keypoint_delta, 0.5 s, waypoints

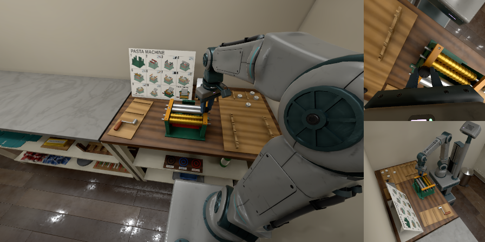R 113 390 415, 0 100 0, -87 0 -49, 28. Base. Camera 537, 0 75 66, 100 0 0

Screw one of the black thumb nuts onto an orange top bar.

R499500500509501514491501487 B500500500
